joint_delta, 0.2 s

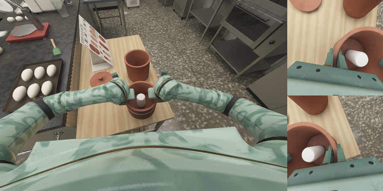R joints 42 30 -69 129 74 -131 123, 361 -96 178, 39 1 -92, 2 -100 0, 13. L joints 50 27 -77 127 79 -132 134, 357 79 178, 37 1 -93, 3 -100 0, 13. Torso joints 431. Base. Camera 104 -4 650, 48 -4 -88, -7 -100 0

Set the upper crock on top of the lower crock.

R548538549522582492477487 L564461520485582454537487 B500500500
